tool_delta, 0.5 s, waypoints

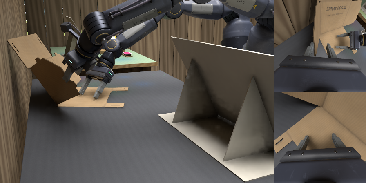R -198 333 1110, -43 75 -50, -76 0 65, 80. L -216 208 917, -48 70 52, 53 -24 81, 44. Base. Camera 351, 0 28 96, 100 0 0

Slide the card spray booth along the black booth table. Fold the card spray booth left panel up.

R493499505500499500500 L529491500497513493500 B500500500
